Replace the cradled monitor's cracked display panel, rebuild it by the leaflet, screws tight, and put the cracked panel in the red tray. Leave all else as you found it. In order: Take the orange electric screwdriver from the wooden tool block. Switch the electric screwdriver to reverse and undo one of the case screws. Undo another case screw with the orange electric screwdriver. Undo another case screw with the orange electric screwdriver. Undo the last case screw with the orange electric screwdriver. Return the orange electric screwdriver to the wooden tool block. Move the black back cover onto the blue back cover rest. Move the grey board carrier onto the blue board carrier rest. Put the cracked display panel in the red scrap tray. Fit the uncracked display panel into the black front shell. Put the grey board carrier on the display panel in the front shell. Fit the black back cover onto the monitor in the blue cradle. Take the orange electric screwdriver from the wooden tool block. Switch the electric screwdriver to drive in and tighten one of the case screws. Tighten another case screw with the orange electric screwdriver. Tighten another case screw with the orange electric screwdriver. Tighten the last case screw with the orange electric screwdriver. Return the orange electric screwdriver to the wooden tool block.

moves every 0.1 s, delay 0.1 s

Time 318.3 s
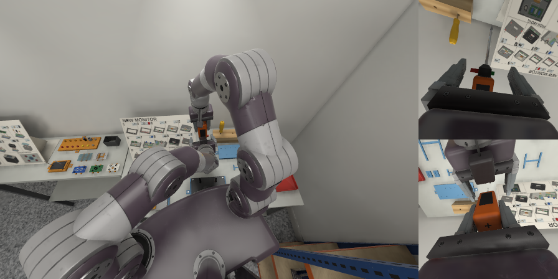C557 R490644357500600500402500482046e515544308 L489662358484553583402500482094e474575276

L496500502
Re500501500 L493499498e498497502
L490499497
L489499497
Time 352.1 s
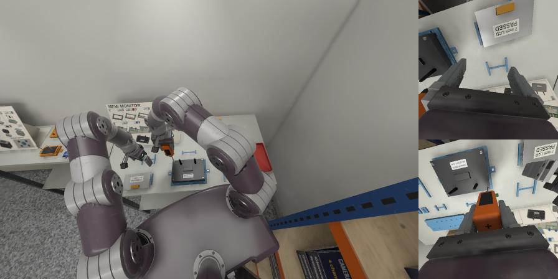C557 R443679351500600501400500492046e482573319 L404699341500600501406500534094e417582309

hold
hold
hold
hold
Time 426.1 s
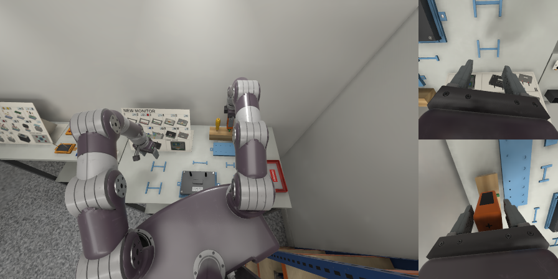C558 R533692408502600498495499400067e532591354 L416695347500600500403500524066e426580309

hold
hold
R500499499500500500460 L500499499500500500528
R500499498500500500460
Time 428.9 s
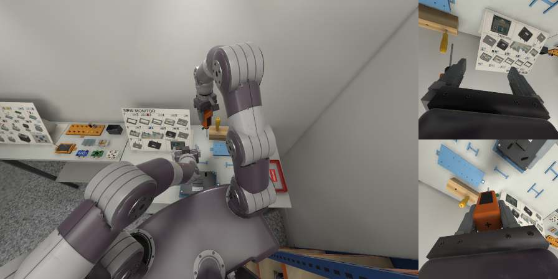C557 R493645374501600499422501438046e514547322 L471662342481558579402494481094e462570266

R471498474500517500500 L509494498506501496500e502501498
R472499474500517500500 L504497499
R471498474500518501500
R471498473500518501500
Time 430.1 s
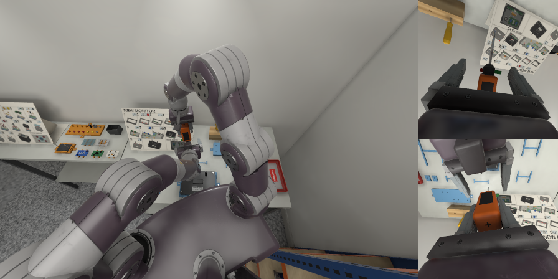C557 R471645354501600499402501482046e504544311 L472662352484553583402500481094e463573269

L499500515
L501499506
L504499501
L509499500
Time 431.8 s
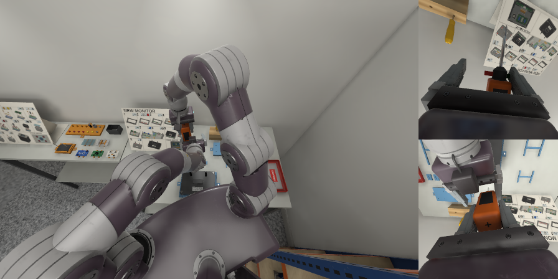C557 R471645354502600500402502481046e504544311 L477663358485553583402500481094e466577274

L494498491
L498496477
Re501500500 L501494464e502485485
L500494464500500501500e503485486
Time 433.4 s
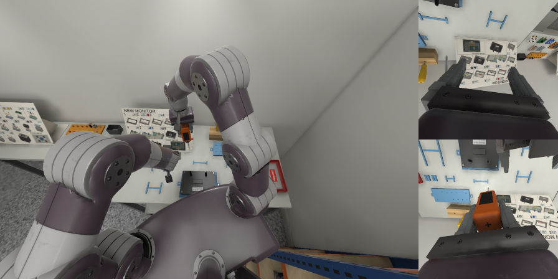C557 R471645354501600500402500481046e504544311 L444663334468581549405468492094e454555274

R499499499 L469518499483503500500
R494505499500502500500 L470523502484504498500
R487512499500503500500 L470526504485505495500
R479519498500504500500 L472527506486505494500
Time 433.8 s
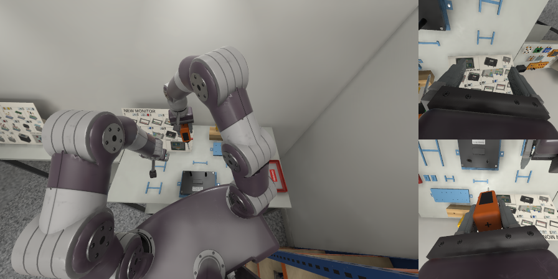C557 R470645354501600500402500482046e503545312 L432670333470591531405468503094e446556287

R473524498500506500500 L475526506488505493500
R476523498500505500500 L477525506489506492500
R483516497500504501500 L477524507491506491500
R488510497501503501500 L477525507492507491500
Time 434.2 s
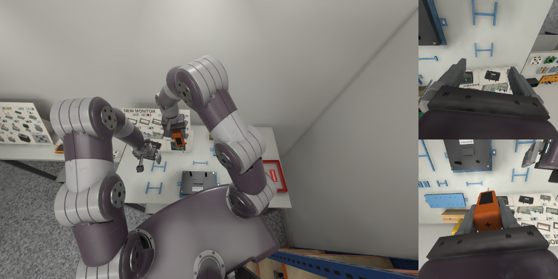C558 R460656353501600499401501490046e495552316 L419683336484598511403482518094e434563301

R494504498 L475528508494508491500
L473530509495508491500
L476525508497507494500
L482518506500505498500
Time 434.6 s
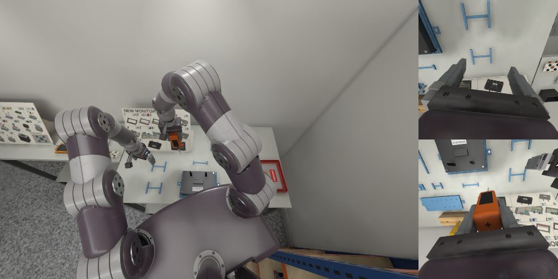C557 R457659353500600500400500492046e493554317 L408696340499600500404499529094e421578307

L491508503501503501500
hold
hold
hold
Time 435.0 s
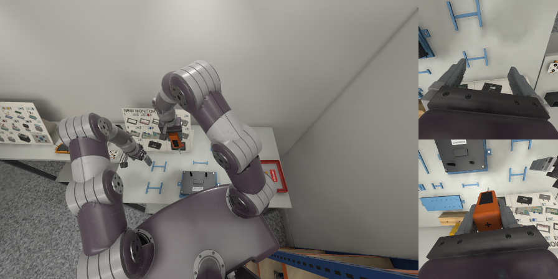C557 R457660353501600500400501492046e493554316 L403701341500600500406500534094e417584308

hold
hold
R501499500
hold
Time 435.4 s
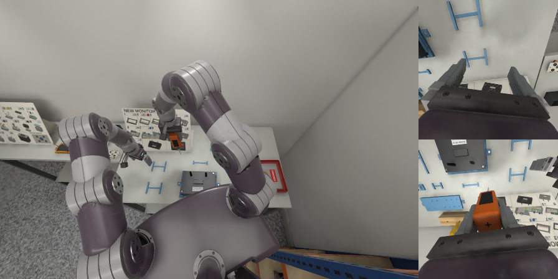C557 R457660353501600500400501492046e493554317 L403701342500600500406500534094e417584308

L501499499
hold
hold
B498500499
B489501493
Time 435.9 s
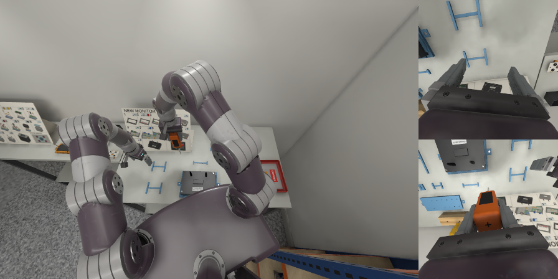C557 R457660353501600500400501492046e493555317 L403701342500600500406500534094e417584308

B474502484
B460503476
B454504473
B456504474
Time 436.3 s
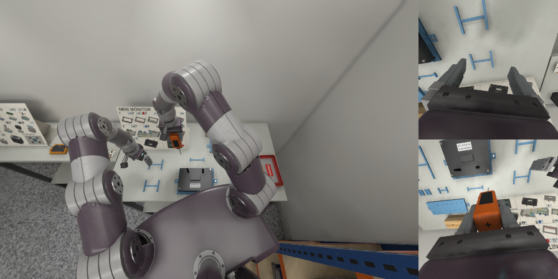C558 R458660351501600499400501492046e495554313 L404702340500600500406500534094e419583305

B467503480
B483502489
hold
hold
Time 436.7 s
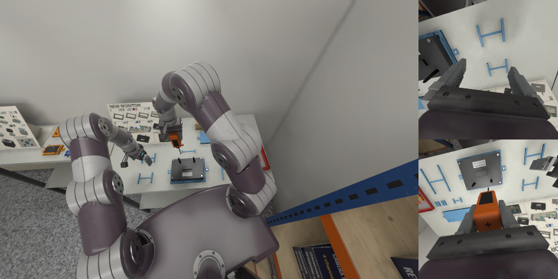C557 R456659355500600501400500492046e490555321 L402700344500600501406499534094e415584312

hold
hold
hold
hold
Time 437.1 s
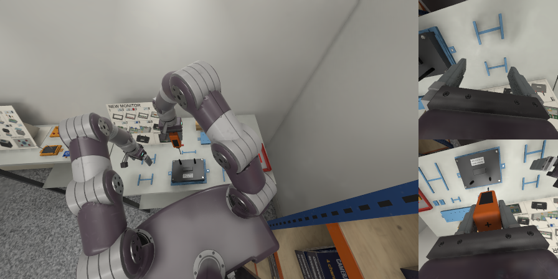C558 R457660353501600499400501492046e493555315 L403702341500600500406500534094e418584307

hold
hold
hold
R494506499
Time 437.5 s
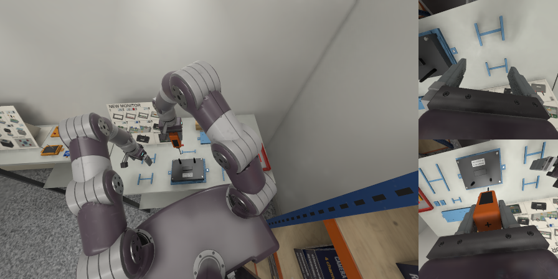C557 R457660353500600500400500492046e492555317 L403701342500600500406500534094e417584309

R487514498
R478524499
R472531500
R474528500
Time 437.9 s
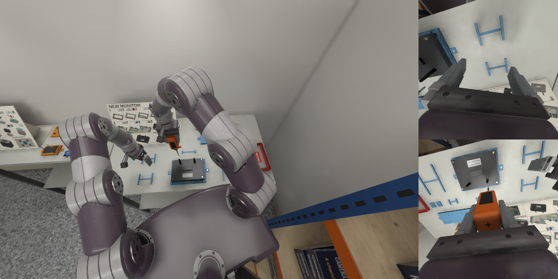C557 R451666353501600500400501492046e487560319 L403701342500600500406500534094e417584309

R482520500
R491509499
hold
hold
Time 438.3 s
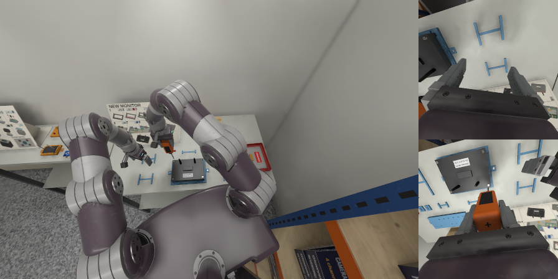C558 R443676353501600499400501492046e481569321 L403701341500600500406500534094e418584308

hold
hold
hold
R501501497
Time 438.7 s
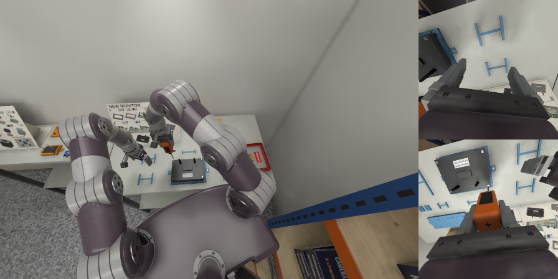C557 R443676353501600500400500492046e480569321 L403701342500600500406500534094e417584308

R501504494500501501500
R501505495
R501504497
R501505499
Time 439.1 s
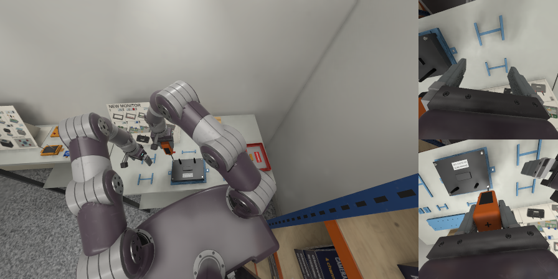C557 R443678352500600500400500493046e480570321 L403701342500600500406500534094e417584308

R500505499
R500503499
R501503499
R501504499
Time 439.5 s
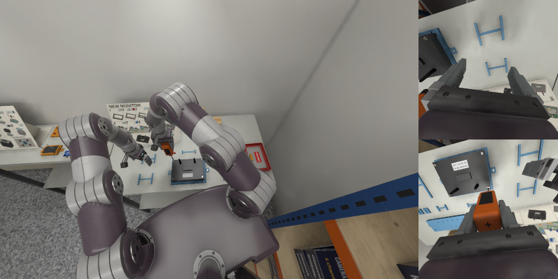C557 R443680352501600499400501493046e479572322 L403701342500600500406500534094e417584309

hold
R500505500
hold
R501505499
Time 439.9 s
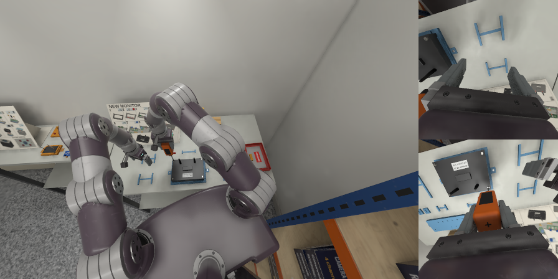C557 R442680352501600499400500493046e479572322 L403701342500600500406500534094e417584309

R501506499501500501500
hold
hold
hold
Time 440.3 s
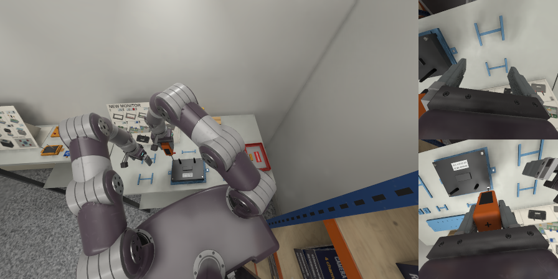C557 R442680353501600499400501493046e478572322 L403701342500600500406500534094e417584309

hold
hold
R501506499
hold
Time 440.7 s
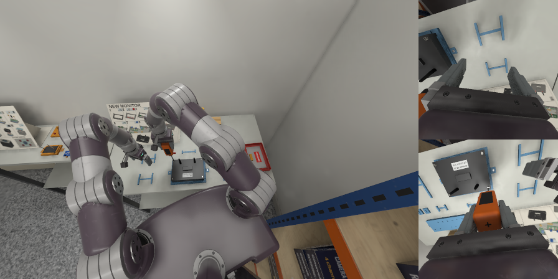C557 R442680353501600499400501493046e478572322 L403701342500600500406500534094e417584309

hold
hold
hold
R501506499
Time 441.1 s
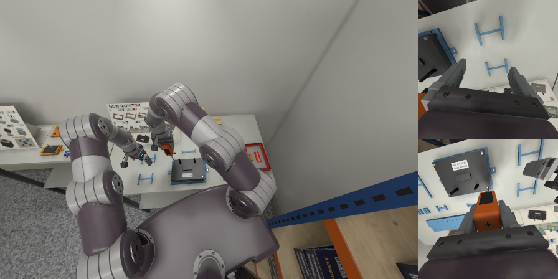C557 R442680353501600499400501493046e478572322 L403701342500600500406500534094e417584309

hold
hold
hold
hold
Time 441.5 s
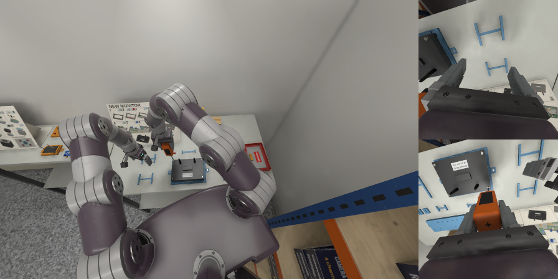C557 R442681353501600499400501493046e478572322 L403701342500600500406500534094e417584309

hold
hold
hold
hold
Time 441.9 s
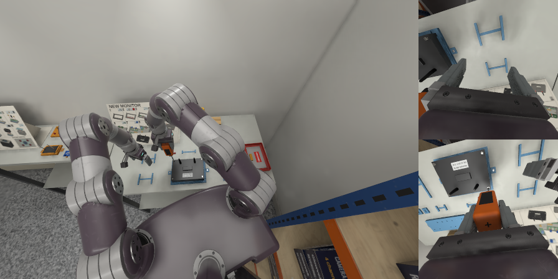C557 R442681352501600499400501492046e478572322 L403701342500600500406500534094e417584309

hold
hold
hold
hold
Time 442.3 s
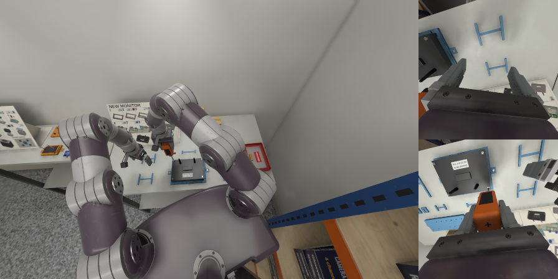C557 R442681352500600499400500491046e478572322 L403701342500600500406500534094e417584309

hold
R500505499501500500500
R501505499501498500500
R501505500500497501500
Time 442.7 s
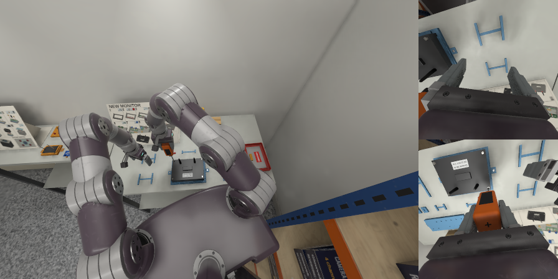C557 R442681352500600499400500491046e478572322 L403701342500600500406500534094e417584309

R501504500500496501500
R501501499501497501500
R501498499501498501500
hold
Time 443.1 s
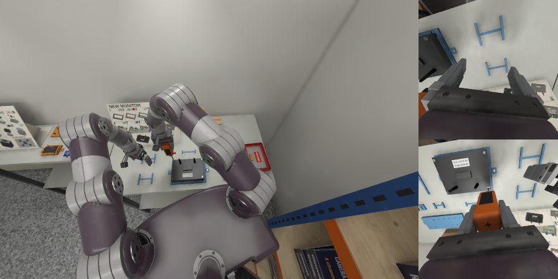C557 R442681352501600499401500486046e479572322 L403701342500600500406500534094e417584309

hold
R501497499
hold
hold
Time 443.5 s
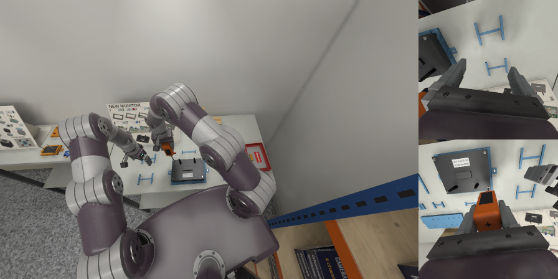C557 R443681352500600499401500485046e479572321 L403701342500600500406500534094e417584308

R500496500
R501494500
R501490499
R501487499
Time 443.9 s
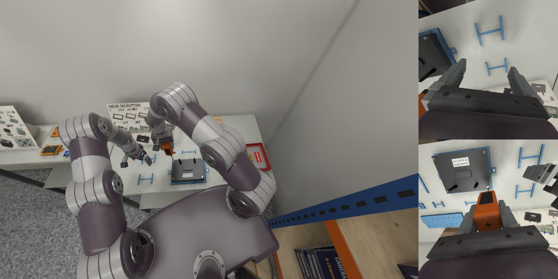C557 R443679352500600500401500485046e480571321 L403701342500600500406500534094e417584308

R501489498
R502493494500501500500
R503497477500502500500
R503498460500503500500
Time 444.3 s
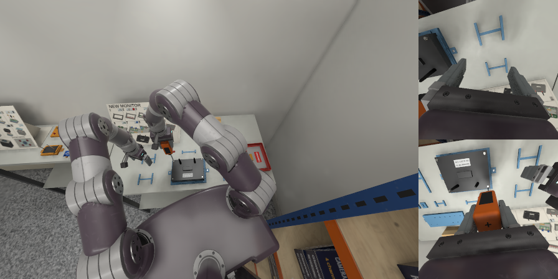C557 R443676351500600500401500486046e480568320 L403701342500600500406500534094e417584308

R504498450500504500500
R504498448499504499500
R504498457499503499500
R503498470499502500500
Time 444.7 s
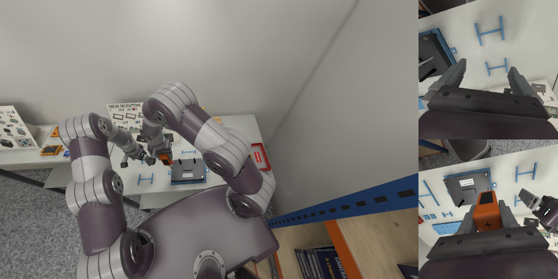C557 R444676332500600500400500491046e479562310 L403701342500600500406500534094e417584309

R502499485
R502499495
hold
hold
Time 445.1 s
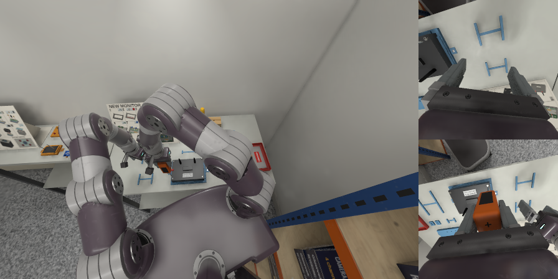C557 R444676324500600500400500493046e479560306 L403701342500600500406500534094e417584309

hold
hold
R501498499
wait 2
R502502497
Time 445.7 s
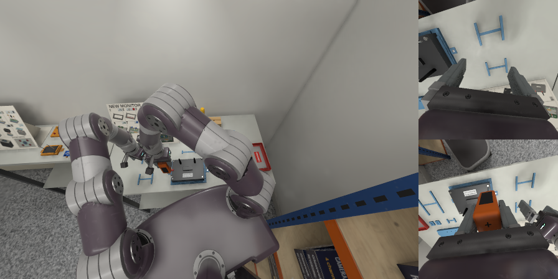C557 R444676324500600500400500493046e479560306 L403701342500600500406500534094e417584309

R503506495
R502506495
R502505497
R501505499
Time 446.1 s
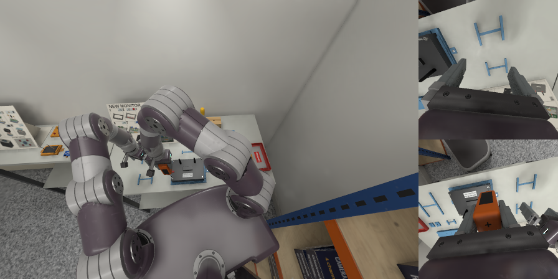C557 R445678323500600500400500493046e478562306 L403701342500600500406500534094e417584309

R501505500
R501503499
R501503499
R501503499
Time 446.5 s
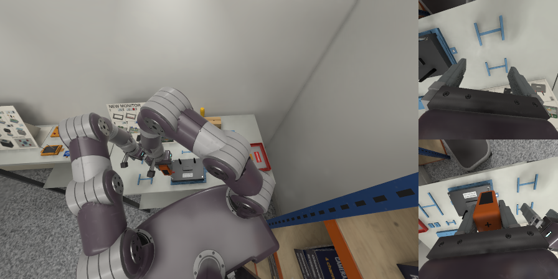C557 R445680323500600500400500493046e477563306 L403701342500600500406500534094e417584309

R501504499
hold
R502505499
hold
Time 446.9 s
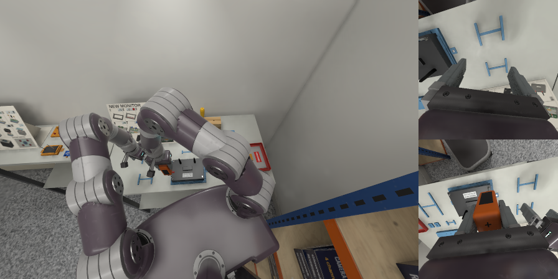C557 R445680323501600500400501493046e477563307 L403701342500600500406500534094e417584309

hold
R501505499
hold
hold
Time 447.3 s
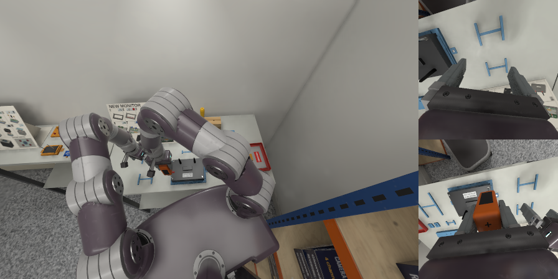C557 R444680323501600500400500493046e477563307 L403701342500600500406500534094e417584309

hold
R502505498
hold
R501505499
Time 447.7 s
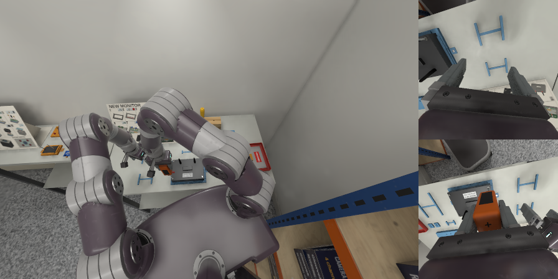C557 R445680323500600500400500493046e477564307 L403701342500600500406500534094e417584309

R501505499500500500500
hold
R502505499
R502505499
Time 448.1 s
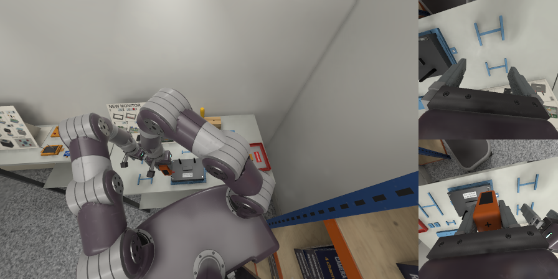C557 R444681323501600500400501493046e476564307 L403701342500600500406500534094e417584309

hold
R502505499
hold
R502505499
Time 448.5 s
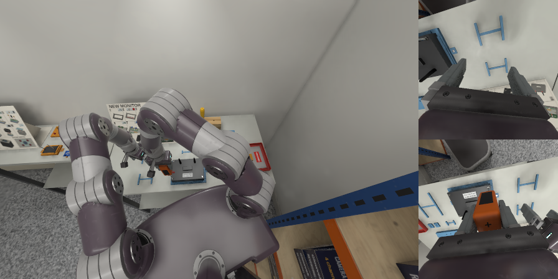C557 R445681323501600500400501493046e476564307 L403701342500600500406500534094e417584309

hold
hold
hold
hold
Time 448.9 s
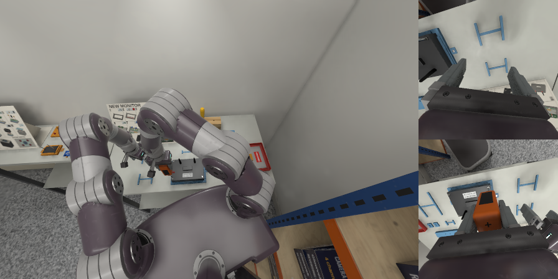C557 R445681323501600500400501492046e476564307 L403701342500600500406500534094e417584309

hold
hold
hold
hold
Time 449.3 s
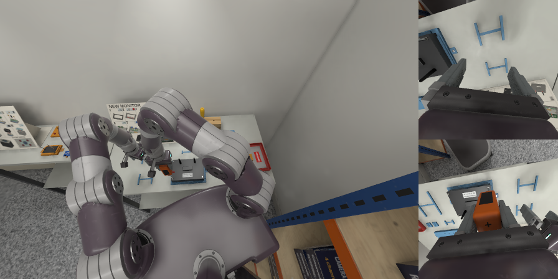C557 R444681323500600500400500490046e476564307 L403701342500600500406500534094e417584309

hold
R501505499500501500500
R501505499500499500500
R502505499500497500500
R502505499500495501500
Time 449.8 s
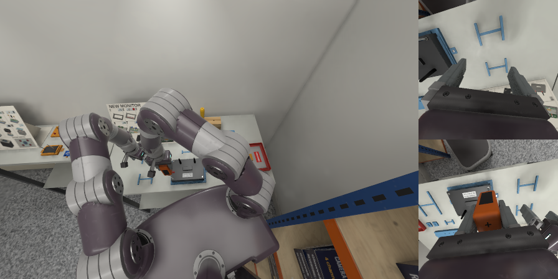C557 R444681323501600500401501490046e476564307 L403701342500600500406500534094e417584309

R502502499
R501499499
R501498499
hold
